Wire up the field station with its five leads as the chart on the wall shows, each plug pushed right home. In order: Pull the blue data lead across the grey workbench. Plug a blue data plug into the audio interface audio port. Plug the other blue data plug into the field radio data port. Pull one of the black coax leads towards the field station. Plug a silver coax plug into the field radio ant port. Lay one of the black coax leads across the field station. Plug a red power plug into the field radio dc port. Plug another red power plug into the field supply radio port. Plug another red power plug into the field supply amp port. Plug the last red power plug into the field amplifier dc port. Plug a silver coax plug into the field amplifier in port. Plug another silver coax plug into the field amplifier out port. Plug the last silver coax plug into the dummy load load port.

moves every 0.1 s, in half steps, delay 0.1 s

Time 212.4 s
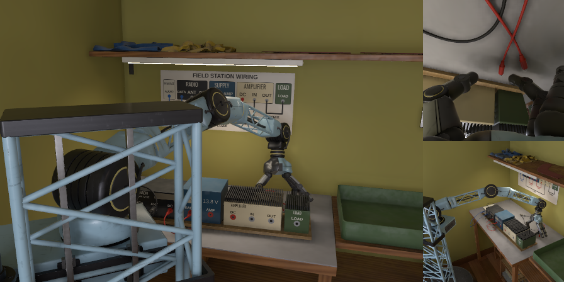C514 R566648608500595468600501502062t500456669i530625657m500542671r470625657e494546547

hold
R500502500
R502506501503500499500
R503510502503498499500
R502510501
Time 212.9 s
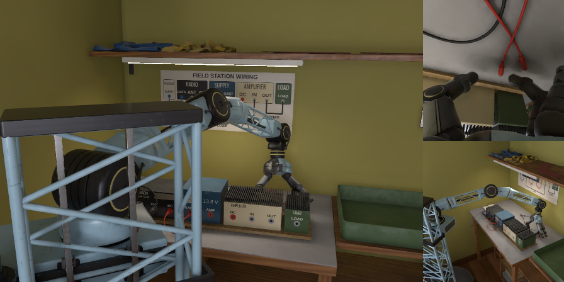C514 R567649608500595469600501503062t500456669i530625657m500542671r470625657e495546547

R502510501
R500510500
R500510500
R498512499
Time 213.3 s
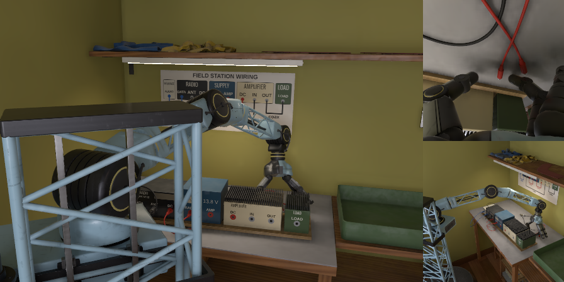C514 R567651608500595469600501503062t500456669i530625657m500542671r470625657e495547547

R500512500
R500512500
R500512500
R500500500
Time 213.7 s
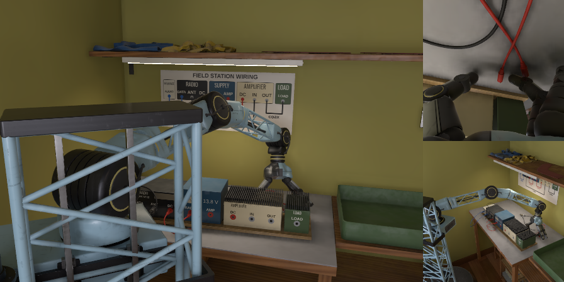C514 R567654608500595469600501503062t500456669i530625657m500542671r470625657e495549547

hold
Rm500499500
R498500499
hold
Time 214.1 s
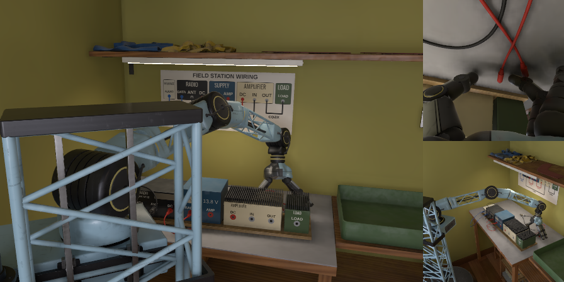C514 R567654608500595470600501503062t500456668i530625657m500542671r470625657e495549547

hold
R506500499
R514498500
R522498500
R523498501
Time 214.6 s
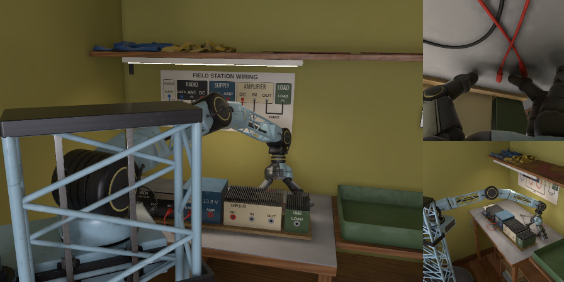C514 R568654608500595469600501503062t500456668i530625657m500541671r470625657e496550547

R519500500
R513502499
R507500500
Rm500501500
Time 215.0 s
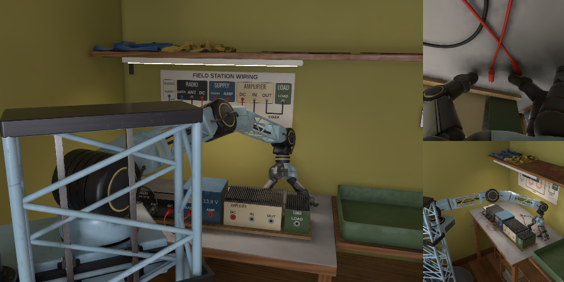C514 R572654608500595469600501503062t500456668i530625657m500541670r470625657e500555546

hold
hold
hold
Rt500503496m500497496
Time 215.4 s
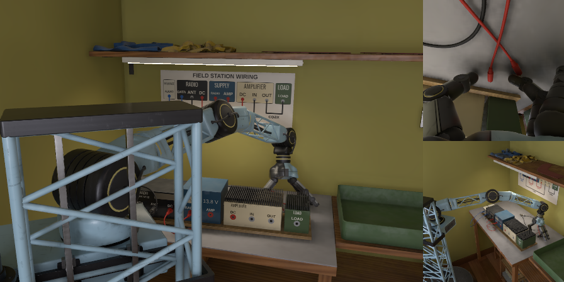C514 R573654608500595469600501503062t500456668i530625657m500542670r470625657e500555545

R496500499499500494500t500506491m500494491
R493500500499500490500t500509490m500491490
R493498500t500510493m500490494
Rm500490497
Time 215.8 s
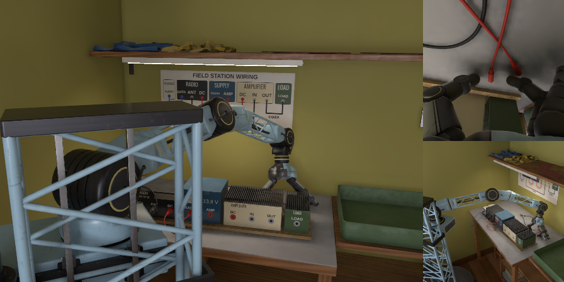C514 R572654608503595469600497503050t500462662i530625657m500535663r470625657e497553547

Rm500494500
R500500500t500503500m500495500
R500504500t500503501m500495500
R500510500t500504501
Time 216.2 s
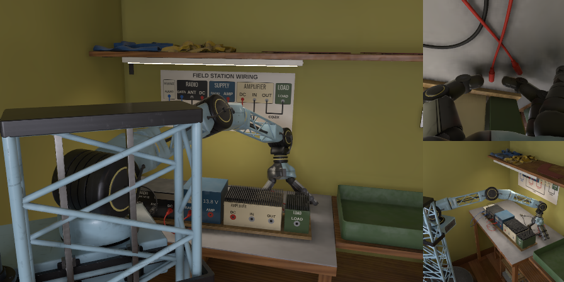C514 R572654608504595469600496503033t500470657i530625657m500526660r470625657e497552547

R500512500m500499500
R498510499t500506498i500497503m500493496r500497503
R498510499t500501500i500501500m500499500r500500501
R500512500
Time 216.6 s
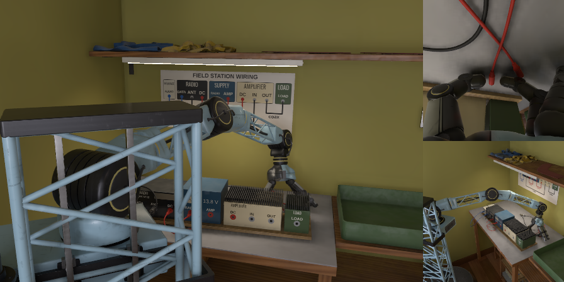C514 R572656608504595469600496503025t500473658i530624657m500522659r470625657e497553547

R500512500t500504499i500498501m500493498r500498501
R500500500t500509497i500493506m500485493r500495505
Rt500509497i500490509r500492507
Rt500509497i500489509r500492506
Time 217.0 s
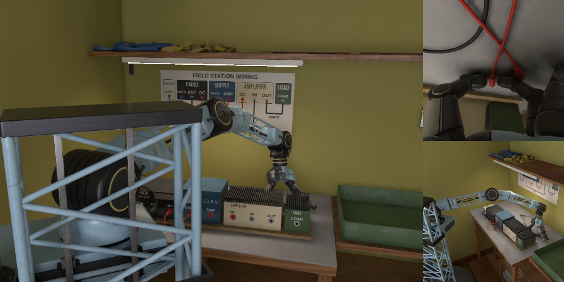C514 R572657608505595469600496503013t500477656i530623658m500514657r470620661e497553547

Rt500508497i500489509m500492497r500492506
Rt500508497i500490507m500491497r500492505
Rt500509496i500490508m500490497r500493504
Rt500498501i500507494m500509505r500514488
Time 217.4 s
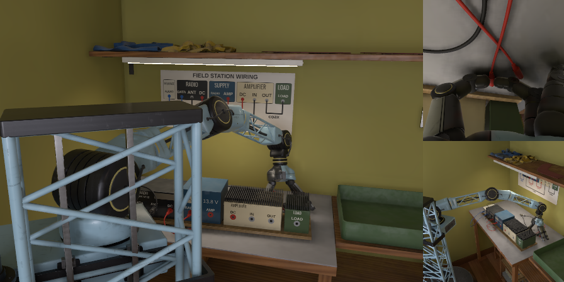C514 R572656609506595470600495503006t500481657i530619662m500510656r470610668e496553547

Rt500501501m500505504r500517487
R496506499t500508497i500505496m500491497r500511492
R499500504t500510496i500498502m500486493r500497502
Ri500494505m500486493r500492506
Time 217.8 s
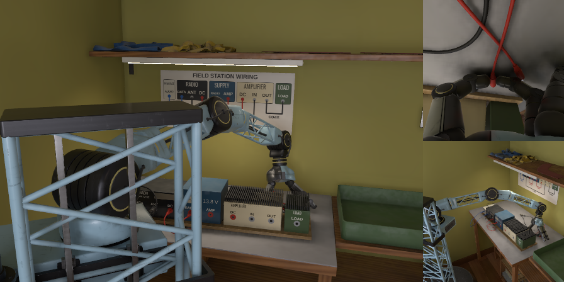C514 R572657609505595469600495503008t500482657i530624658m500513659r470622659e496553547

R501500503t500509495i500493505m500486492r500492506
Rt500510495i500494505m500485491r500494504
Ri500495504m500484491r500494504
Rt500511494m500483490r500494504
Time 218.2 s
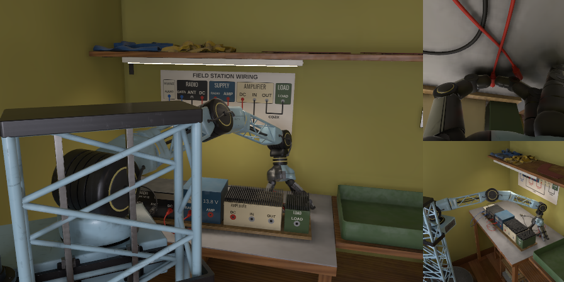C514 R572656609506595470600495503005t500484657i530619662m500512659r470613666e497554547

hold
Rt500512494i500495504m500481489r500496503
hold
Rt500513493i500495504m500480488r500497502
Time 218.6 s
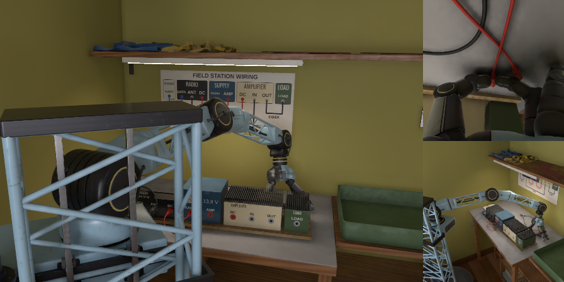C514 R572656609506595470600495503005t500484658i530619662m500512660r470607670e497554547

Rt500513492m500479486
hold
Rt500514491i500494504m500477485r500498501
hold
Rt500515491i500494505m500476484r500497501
hold
Rt500516490i500495504m500475483r500498501
hold
Rt500516489i500493505m500474481r500498501
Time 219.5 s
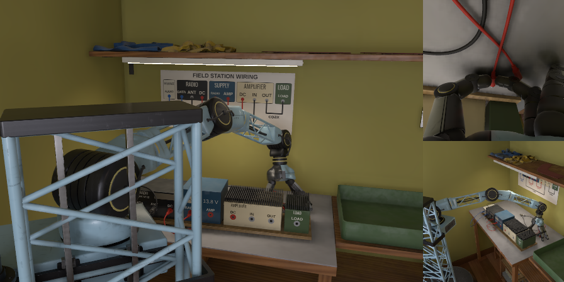C514 R572656609506595470600494503005t500484658i530618663m500513660r470602673e496554547

hold
Rt500517488m500472480r500497501
hold
Rt500518488i500493505m500471479r500498501
hold
Rt500519487i500493505m500470478r500498502
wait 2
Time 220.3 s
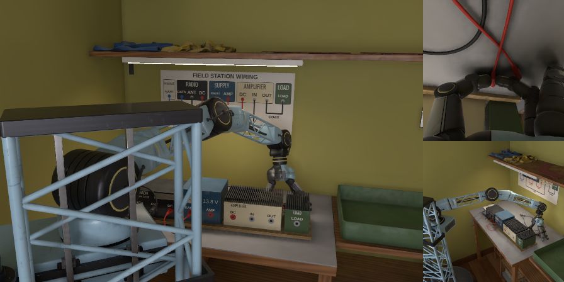C514 R573656610507595470600494503005t500484658i530615665m500513660r470598675e496554547

Ri500506495m500469477r500511494
Ri500511490r500518489
Ri500512490r500518489
Ri500512489r500517487
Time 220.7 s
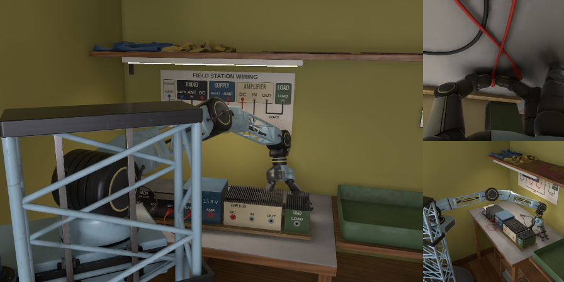C514 R572656609506595470600494503005t500484658i530619662m500512661r470609669e496554547

Ri500510490r500514489
R498502499i500502498
Ri500495504
Ri500495505r500501499
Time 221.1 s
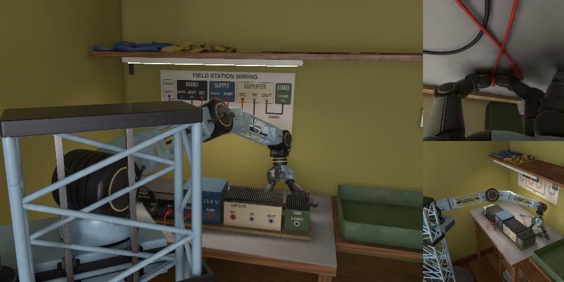C514 R572657609505595469600496503005t500484658i530624658m500513661r470626656e497555547

hold
Ri500497502m500479487
Ri500495504
Ri500492507r500502498
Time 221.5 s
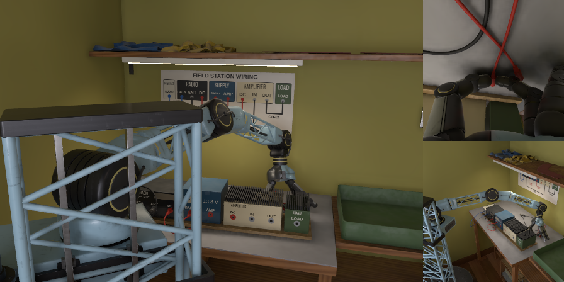C514 R572657609505595469600496503005t500485658i530621660m500513661r470624657e497555547

Ri500492506
R497500498
R497488498499498502500i500492506
R498468499499494502500
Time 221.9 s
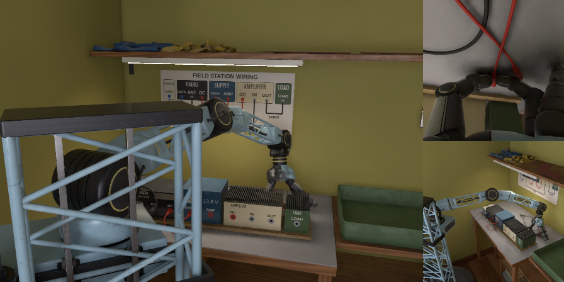C514 R572655609506595469600495504004t500486658i530616664m500514661r470624657e496553547

R498432499500488500500i500500501
R498404499498480499500i500503498
R494394506498466499500i500505496
R493406510497450498500i500505496
